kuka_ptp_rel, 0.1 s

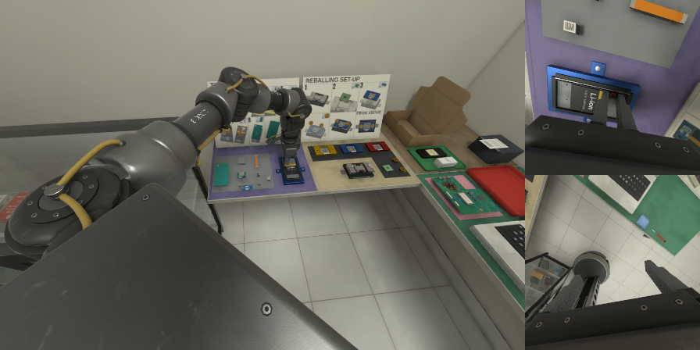R joints -21 147 28 91 -83 51 119, 461 -433 1228, 0 0 -100, 0 -100 0, 110. L joints 87 22 -118 54 -64 14 79, 642 314 780, 0 0 -100, 73 68 0, 15. Torso joints 700. Base. Head 37 51. Camera 111 46 1390, 50 38 -77, 60 -80 0

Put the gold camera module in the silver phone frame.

R: PTP_REL {A1 0.05, A2 -0.04, A3 0.00, A4 0.05, A5 -0.01, A6 -0.01, A7 0.01}
L: PTP_REL {A1 0.66, A2 0.53, A3 0.36, A4 1.18, A5 -0.59, A6 -0.29, A7 0.34}
L: GRIP(23.8)
